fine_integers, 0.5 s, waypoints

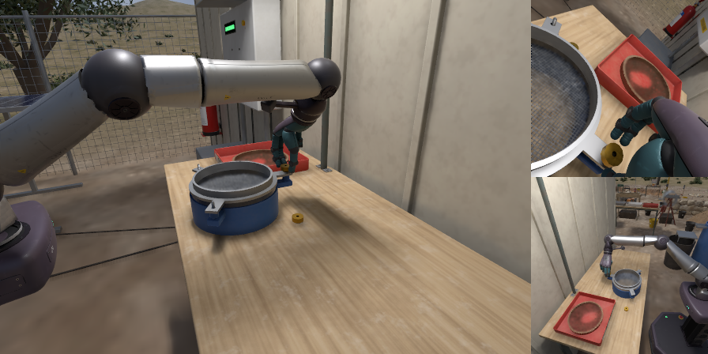R 667 -120 902, 0 0 -100, 13 99 0, 34, tips 15 22 124, 23 72 125, 7 72 125, -10 40 66, -21 39 60. Base. Camera 243 -674 1162, 50 77 -39, 83 -56 -4
66709,-11993,90221,2092,31330,-65,3431,1470,2226,12394,2348,7156,12533,671,7158,12527,-975,4025,6579,-2137,3910,5966,0,0,0

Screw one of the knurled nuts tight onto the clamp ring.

66575,-12033,90191,1901,31399,-51,2551,1471,2626,12394,2347,6656,12533,671,6658,12527,-977,4025,6581,-2128,3914,5918,3,6,3
